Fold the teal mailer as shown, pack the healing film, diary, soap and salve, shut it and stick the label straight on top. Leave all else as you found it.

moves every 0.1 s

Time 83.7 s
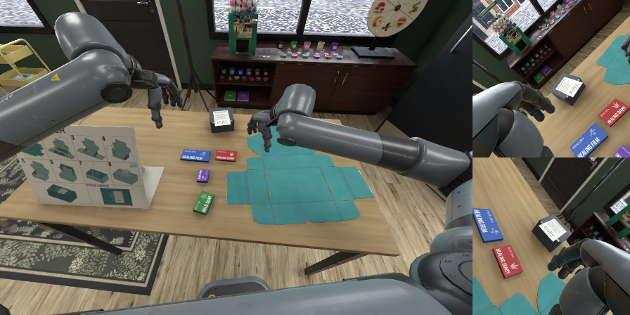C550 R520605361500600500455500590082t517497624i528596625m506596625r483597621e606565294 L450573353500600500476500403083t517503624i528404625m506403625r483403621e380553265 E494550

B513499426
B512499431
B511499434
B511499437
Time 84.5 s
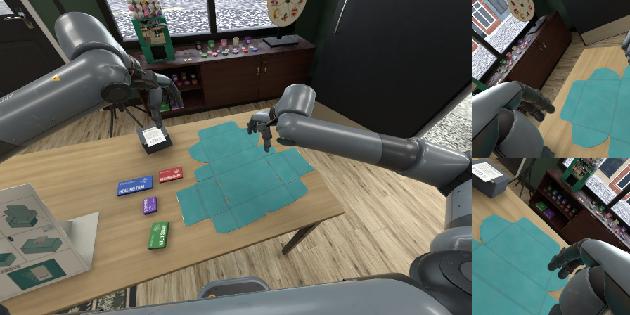C550 R519605361500600500456500590082t517497624i528596625m506596625r483597621e607565293 L450573353500600500476500403083t517503624i528404625m506403625r483403621e381553267 E494550

R499500500 B507499459
B506499464
B505499470
B505499475
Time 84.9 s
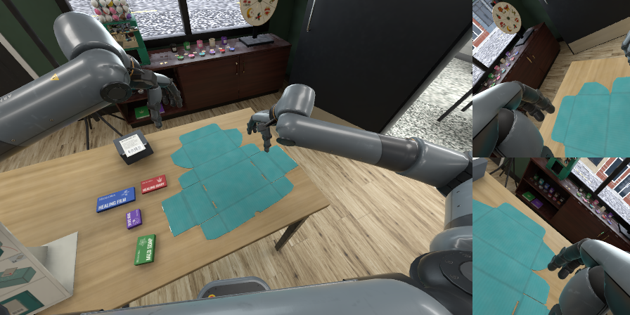C550 R519605361500600500455500590082t517497624i528596625m506596625r483597621e607565293 L449573353500600500476500403083t517503624i528404625m506403625r483403621e381553268 E494550

L499500499 B504499479
R499500500 B503499484
B501499490
R499499499
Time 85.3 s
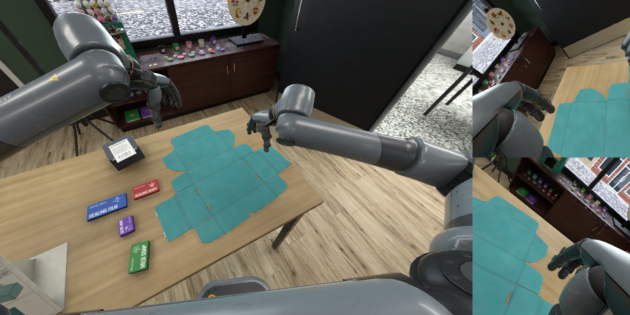C550 R519605361500600500456500590082t517497624i528596625m506596625r483597621e608565292 L449573353500600500476500403083t517503624i528404625m506403625r483403621e381553269 E494550

hold
hold
hold
hold
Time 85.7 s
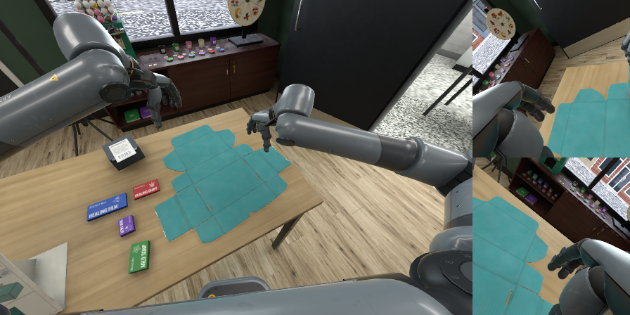C550 R519605361500600500456500590082t517497624i528596625m506596625r483597621e608565292 L449573353500600500476500403083t517503624i528404625m506403625r483403621e382553269 E494550

R502504499500496500500t500505500i500496500m500496500r500495500 L502509496500495500500t500496500i500504500m500504500r500503500 B500500500
R505509498499492499500t500510500i499491500m500490500r501490500 L503520491499490500500t500490500i499510500m500509500r501509500
R508514496499487499500t500512500i499489500m500488500r501488500 L504533486499485500500t500488500i499511500m500511500r501511500
R510518495499483499500t500512500i499489500m500488500r501488500 L505542482498480499500t500489500i499511500m500512500r501511500
